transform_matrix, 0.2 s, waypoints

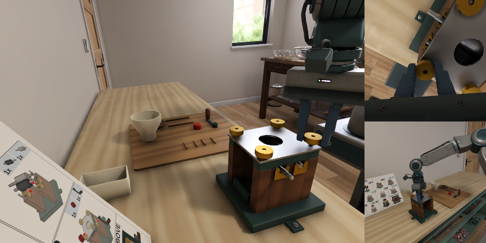R 506 133 163, 0 0 -100, 56 -83 0, 27. Base. Camera 824 374 342, -25 -89 -39, -95 30 -6
matrix: 0.829 0.560 -0.004 0.506 0.560 -0.829 -0.002 0.133 -0.005 0.000 -1.000 0.163; gripper: 0.027
base: 0.000 0.000 0.000

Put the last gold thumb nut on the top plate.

matrix: 0.830 0.558 -0.005 0.506 0.558 -0.830 -0.001 0.133 -0.005 -0.001 -1.000 0.159; gripper: 0.018
